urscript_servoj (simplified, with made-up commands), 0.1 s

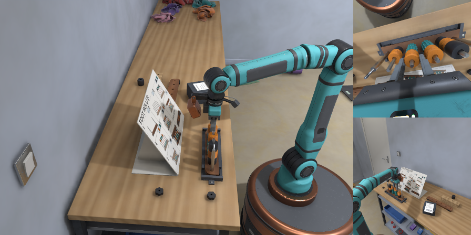R joints -39 -9 107 0 82 20, 456 315 981, 0 0 -100, -31 95 0, 38. Base. Camera 178 1403 1824, 31 -75 -58, -93 -38 0
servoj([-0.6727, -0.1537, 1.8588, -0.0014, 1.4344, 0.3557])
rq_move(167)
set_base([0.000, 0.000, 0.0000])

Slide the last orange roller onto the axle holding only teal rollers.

servoj([-0.6716, -0.1532, 1.8605, -0.0014, 1.4334, 0.3546])
rq_move(144)
